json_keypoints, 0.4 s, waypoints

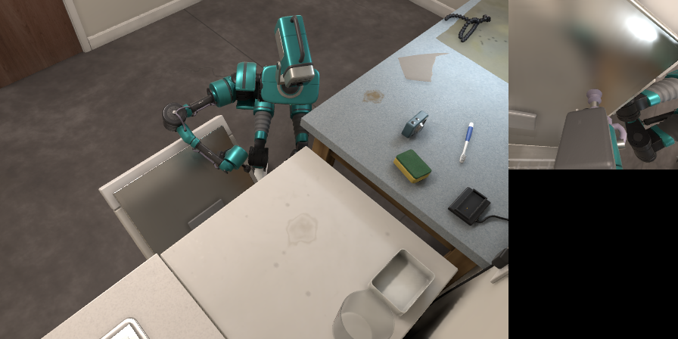R 313 -268 556, -49 -43 -76, -87 21 44, 40. Camera 1295 -111 1870, -58 -1 -82, -5 100 3
{"arm": {"points": [371.8, -216.8, 646.4, 338.8, -274.8, 542.2, 286.6, -261.9, 568.8]}}

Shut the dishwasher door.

{"arm": {"points": [303.1, -308.9, 758.5, 288.7, -313.3, 635.7, 233.1, -304.2, 656.6]}}
